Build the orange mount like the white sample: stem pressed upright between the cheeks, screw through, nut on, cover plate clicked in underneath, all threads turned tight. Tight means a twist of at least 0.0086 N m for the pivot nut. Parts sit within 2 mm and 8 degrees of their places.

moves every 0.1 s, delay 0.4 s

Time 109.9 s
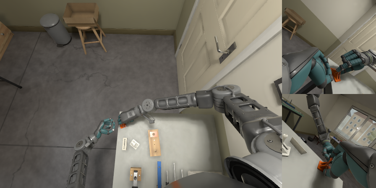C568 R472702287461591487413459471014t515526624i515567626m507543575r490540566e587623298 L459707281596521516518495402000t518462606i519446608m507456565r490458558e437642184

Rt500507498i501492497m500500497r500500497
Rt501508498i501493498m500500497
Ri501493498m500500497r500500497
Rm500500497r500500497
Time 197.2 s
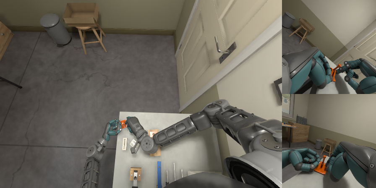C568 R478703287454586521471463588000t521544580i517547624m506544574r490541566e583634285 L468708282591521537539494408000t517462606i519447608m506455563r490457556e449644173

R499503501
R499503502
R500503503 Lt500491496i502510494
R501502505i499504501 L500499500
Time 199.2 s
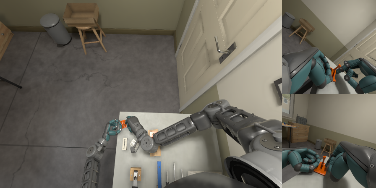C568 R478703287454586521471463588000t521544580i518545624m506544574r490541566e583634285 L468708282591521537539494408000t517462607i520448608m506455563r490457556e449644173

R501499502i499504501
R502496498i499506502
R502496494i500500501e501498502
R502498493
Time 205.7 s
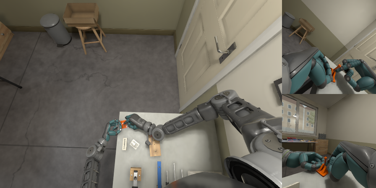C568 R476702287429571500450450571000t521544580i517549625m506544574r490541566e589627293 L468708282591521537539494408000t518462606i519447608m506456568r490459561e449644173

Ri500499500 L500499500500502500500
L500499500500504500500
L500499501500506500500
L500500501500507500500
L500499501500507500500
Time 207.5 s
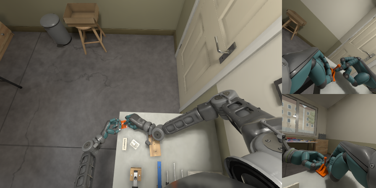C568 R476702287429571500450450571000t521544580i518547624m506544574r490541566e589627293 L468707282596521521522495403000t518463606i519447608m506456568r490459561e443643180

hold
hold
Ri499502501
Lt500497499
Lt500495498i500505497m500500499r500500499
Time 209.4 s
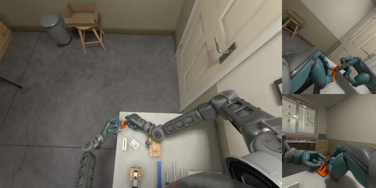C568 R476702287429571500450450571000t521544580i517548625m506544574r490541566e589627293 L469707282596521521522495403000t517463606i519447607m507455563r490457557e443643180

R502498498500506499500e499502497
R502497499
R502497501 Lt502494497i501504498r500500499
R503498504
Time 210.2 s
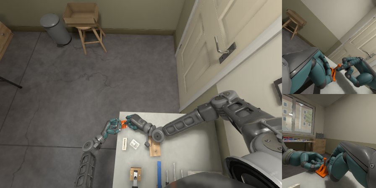C568 R478701287430571503453451573000t521544580i517548624m506544574r490541566e590627293 L469708282596521521522495403000t518463606i519447608m507455563r490457556e443643181

R500504502
R500502501
R500501500
hold
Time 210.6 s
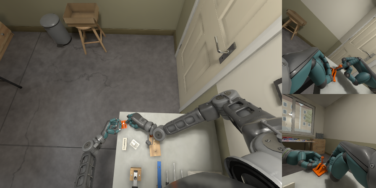C568 R479702289430571503453451573000t521544580i517548624m506544574r490541566e590626293 L469708282596521521522495403000t518462606i519447608m507455563r490457556e443643181

hold
R503501497501507502500
R505503494501514504500
R504505490501516504500
R500504491501514503500
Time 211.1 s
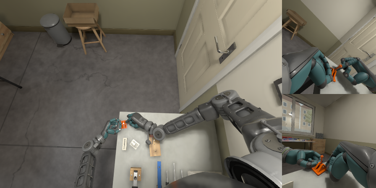C568 R479703290430571503453451573000t521544580i517548624m506544574r490541566e590627293 L469708282596521521522495403000t518462606i519447608m507455563r490457556e443643181

R498502494501508502500
R497501498501503501500
R498500501
R498500500
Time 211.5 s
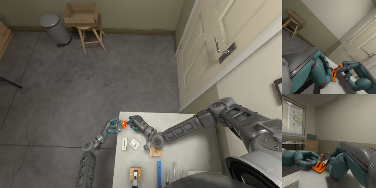C568 R480704287429568517469448579000t521544580i517548624m506544574r490541566e589631287 L469708282596521521522495403000t518462606i519447608m507455563r490457556e443643181

R498500500
R498500499 Lt500496498i501505497
R498500500i500501500
hold
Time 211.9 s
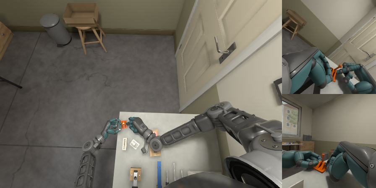C568 R479705287429567522474446580000t521544580i517547624m506544574r490541566e587634283 L469708282596521521522495403000t518462606i519447608m507455563r490457556e443643181

hold
hold
hold
R499500500494500499500e501497506
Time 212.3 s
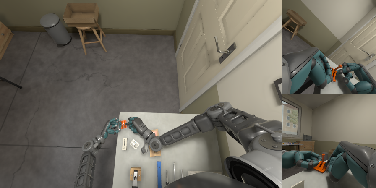C568 R479705287429567521474446580000t521544580i517546624m506544574r490541566e587634283 L468708282596521521522495403000t518462606i520447608m507455563r490457556e443643181

R499500501488499499500i499503501
R499499503484499498500i499504501
R500500503481499498500
R500500502480499498500i499504501 L501500500
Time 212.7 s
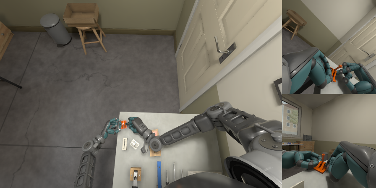C568 R479705287429567521474447581000t521544580i518546624m506544574r490541566e586634283 L468708282596521521522495403000t518462606i520447608m507455563r490457556e443643181

R500500503481499498500i499505501
R500500503481498497500
R499500503481498497500i499505502
R499500503481499498500i499506502
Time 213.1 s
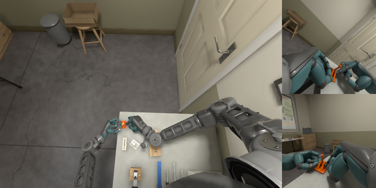C568 R479705287430572502472470591000t521544580i517546624m506544574r490541566e590631287 L468708282596521521522495403000t517462606i520448608m507455563r490457556e443643180

R500501503481499498500i499505501
R500501502485499498500
R500501501490499498500 Li500503498
Ri500501500 Lt501497498i500502499m500500501r500500501
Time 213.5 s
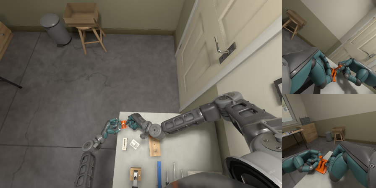C568 R479705287433572481470497595000t521544580i517549625m506544574r490541566e592627291 L468707282596521521522495403000t517463606i520448608m507455563r490457556e443643180

Lm500501502r500501502
R500500500500500500500i500499500 Lm500501503r500501503
Lm500501503r500501503
Ri500499500
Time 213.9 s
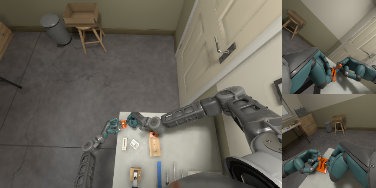C568 R479705287435568466469517594000t521544580i517551625m506544574r490541566e593623296 L468708282596521521522495403000t517463606i519448607m507455563r490457556e443643180

R501501501i500499500
R502501501i500499500
R504501500i500499500
R504500500i500498499
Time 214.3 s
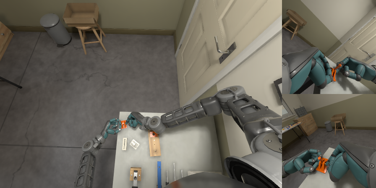C568 R479705287435568466469517594000t521544580i517550625m506544574r490541566e593623296 L469708282596521521522495403000t518463606i519448607m507456566r490458559e443643180

R503499500503499501500
R501499501507498501500
R500499500512497502500i500499500e500503497
R499498500515496503500i500498500
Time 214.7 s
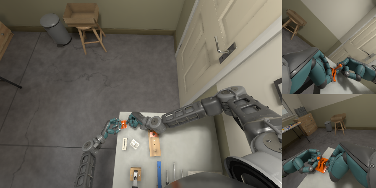C568 R480705287435568466469517594000t521544580i517549625m506544574r490541566e593623296 L469707282596521521522495403000t518463606i519447608m507456567r490459560e443643180

R499498500516496503500i500500501
R500498501516496502500
R499498501516496503500
R499499500516496503500
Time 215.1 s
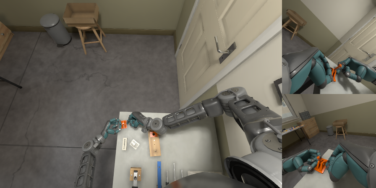C568 R480704288434570473465504594000t521544580i517547624m506544574r490541566e594623295 L469707282596521521522495403000t518463606i519447608m507456567r490459560e443643180

R499499500516496503500
R498499500515496503500
R498499501515496502500 Li500503499
R498499501515497502500 Lt500496498r500500499
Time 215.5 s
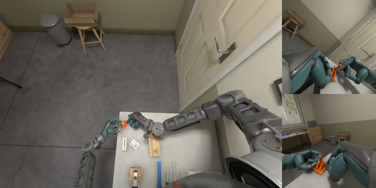C568 R480704289433573486460480589000t521544580i517547624m506544574r490541566e594625293 L469707282596521521522495403000t518463606i519447608m507456567r490459560e443643180

R498499500512497502500 Lm500499499
R498499499509498502500 Li501503498
R499499500505499501500 Li501504498
R500500500
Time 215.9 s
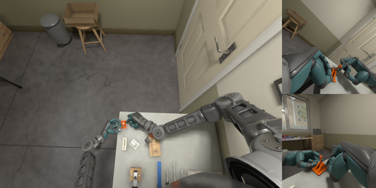C568 R479703289431573498455459580000t521544580i517547624m506544574r490541566e593627291 L469707282596521521522495403000t518463606i519448608m507456567r490459560e443643180

Lm500500499r500499499
hold
hold
R500500499499503501500 Lt500496498i500504497
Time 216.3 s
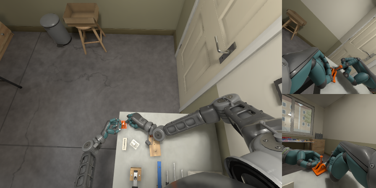C568 R479703289430571505454450573000t521544580i517547624m506544574r490541566e592628289 L469707282596521521522495403000t518462606i519447608m507455566r490459559e443643180

R501499498498508503500 Lm500500499
R502499496497512504500 Li501505497r500500499
R502499494497515505500e495510485
R502499494496516505500
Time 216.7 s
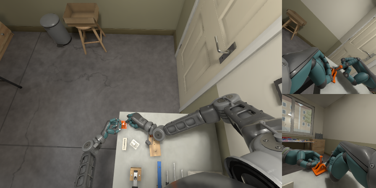C568 R479703290430571505455450574000t521544580i517547624m506544574r490541566e592628290 L469707282596521521522495403000t518462606i519447609m507455565r490458558e443643180

R501499494496516505500 Lm500500499
R501500492497515505500
R500501491497513504500 Li501505496r500499499
R499501492498511503500
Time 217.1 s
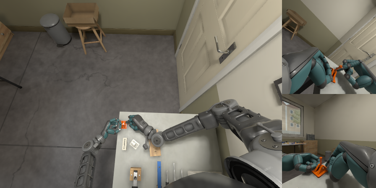C568 R479702288427567515472451582000t521544580i517547624m506544574r490541566e591632285 L469707282596521521522495403000t518462606i519448608m507455564r490458557e443643180

R500500495499508502500
R500500497499504501500
R500500499
hold
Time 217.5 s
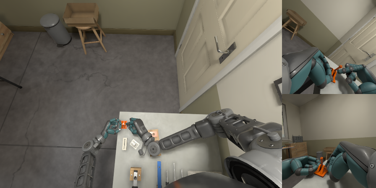C568 R480702285427563527493454589000t521544580i517547624m506544574r490541566e588637276 L469708282596521521522495403000t518462606i519448608m507455563r490457556e443643180

hold
R499500500
R497500501
R497500501
R497500500
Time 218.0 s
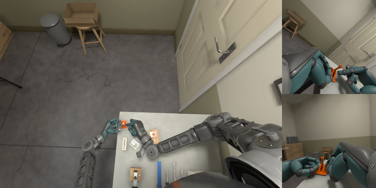C568 R480702284428562530498455589000t521544580i517547624m506544574r490541566e587639272 L469708282596521521522495403000t518462606i519448608m507455563r490457556e443643180

hold
R499500500
R499500500
hold
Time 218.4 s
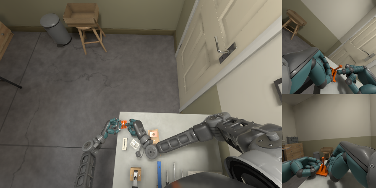C568 R479702284428562530498455589000t521544580i517547624m506544574r490541566e586639272 L469708282596521521522495403000t518462606i519448608m507455563r490457556e443643180

R500501500
R502501500i500501500
Ri499502501
hold
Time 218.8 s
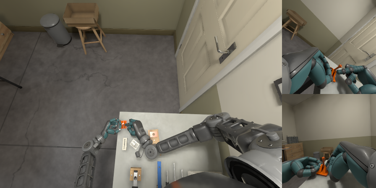C568 R478702284428562530498455589000t521544580i517547624m506544574r490541566e586639272 L469708282596521521522495403000t517462606i519448608m507455563r490457556e443643180

Ri500501500
hold
Ri500499500
R499500500
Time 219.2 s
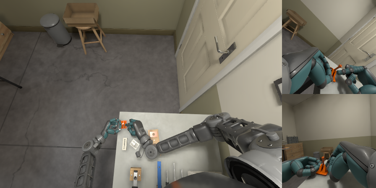C568 R479703284428562530498455589000t521544580i517548624m506544574r490541566e586639272 L469708282596521521522495403000t517462606i519448608m507455563r490457556e443643180

R498500500i500499500
R497500500i500501500
R497500500i500501500
hold
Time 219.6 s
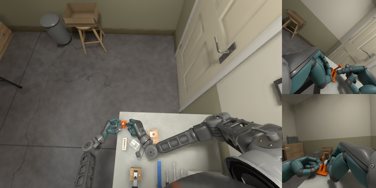C568 R479703284428562530498455589000t521544580i517548625m506544574r490541566e586639272 L469708282596521521522495403000t517462606i519448608m507456563r490457556e443643180

hold
R501500500
R503500500
R502502501i499503501
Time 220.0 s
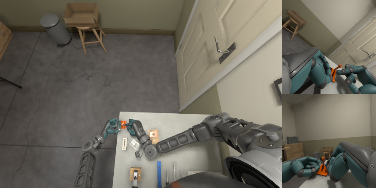C568 R478703284428562530498455589000t521544580i518546624m506544574r490541566e585639272 L468708282596521521522495403000t517462606i519448608m507456563r490457556e443643180

R501503502i499502501
R500503502
R500504501
hold
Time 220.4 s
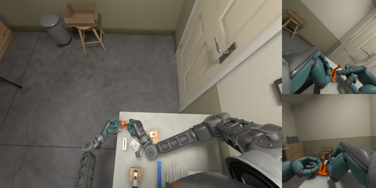C568 R479703284428562530498455589000t521544580i518546624m506544574r490541566e586639272 L469707282596521521522495403000t517462606i519448608m507456563r490457556e443643180

R499501500 Lt501497499i501504497
Li501504498m500500501r500501501
Lt501498499i501503498m500500502r500501502
Lm500500503r500501503
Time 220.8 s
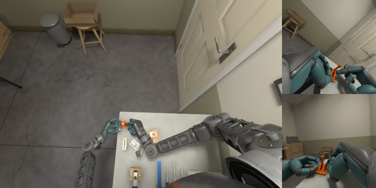C568 R479704285428562530498455589000t521544580i517548625m506544574r490541566e585639272 L469708282596521521522495403000t517462606i519448608m507456563r490457556e443643180

R499501501 Lt500497499i500504498
Li500503498
R498501502 Lm500501501r500501501
R499501502
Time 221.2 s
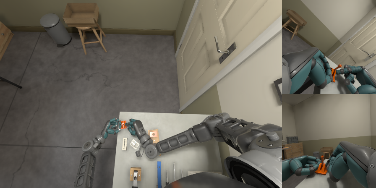C568 R479704285428562530498455589000t521544580i517548625m506544574r490541566e585639272 L468708282596521521522495403000t518463606i519448608m507456565r490458557e443643180

Li501504498m500500501
R499501501 Lm500499500
Ri500499500 Lt501496498m500499499r500499499
Li501505497m500500498r500499498
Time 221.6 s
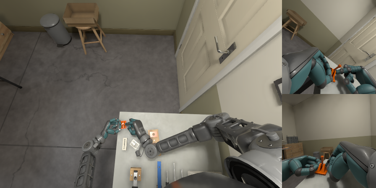C568 R479704285428562530498455589000t521544580i517548624m506544574r490541566e585639272 L468708282596521521522495403000t517462606i519447608m507456567r490459559e443643180

Ri500501500 Lt501495498m500500497
Lr500499498
R499501501 Lm500499498
Lr500499498
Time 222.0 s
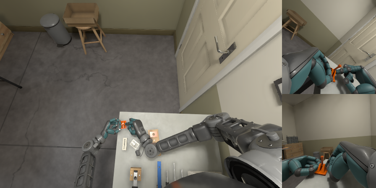C568 R479704286428562530498455589000t521544580i517547624m506544574r490541566e585639272 L468708282596521521522495403000t517462606i519447608m507455566r490458559e443643180

R499502501
Re497500503
Ri499503501
hold
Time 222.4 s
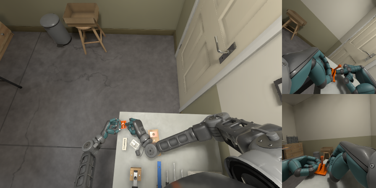C568 R479704286428562530498455589000t521544580i518546624m506544574r490541566e585639272 L468708282596521521522495403000t517462607i519447608m507455563r490457556e443643180

Ri499504501
Ri499504501
R499501502i499504501
R498501503i499505502
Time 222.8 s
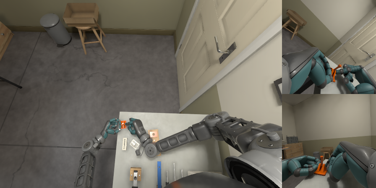C568 R479704286428562530498455589000t521544580i518546624m506544574r490541566e585639273 L468707282596521521522495403000t517462607i519447608m507455563r490457556e443643180

R498502503
R498502502
R500502501i500502501
R500502500
R502500502
